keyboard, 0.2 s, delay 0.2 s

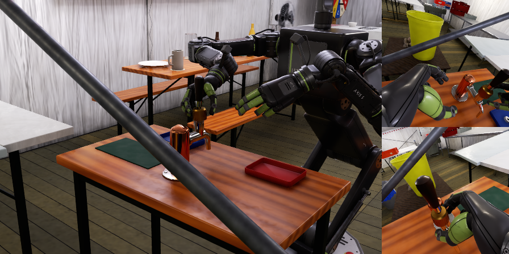R 36 346 1198, 10 64 -76, -99 0 -13, 47, tips 15 17 124, 24 81 126, 6 77 125, -10 40 66, -21 39 59. L 159 291 1061, -55 64 53, 69 0 72, 59, tips 15 -10 124, 24 -84 125, 6 -84 125, -10 -41 66, -21 -39 59. Camera 1315, 0 31 95, 100 -1 0

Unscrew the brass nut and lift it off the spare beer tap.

R> a12 r1 s17 x4 index 0 -2 -1 L> d1 s1
